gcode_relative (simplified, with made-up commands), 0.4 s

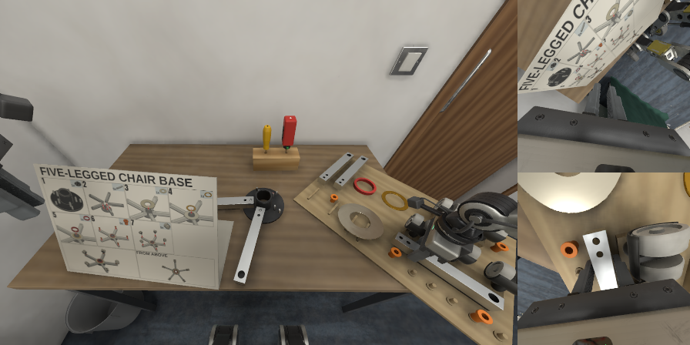R 296 -438 32, 0 0 -100, 69 -72 0, 35. L 269 360 300, 0 -1 -100, -89 -46 0, 14. Base. Head 0 46. Camera 120 0 530, 69 0 -72, 0 -100 0

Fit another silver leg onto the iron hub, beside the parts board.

T1 G91 G1 X-0.3 Y-0.3 Z0.0 A0.2 B0.0 C-0.2 S0.0
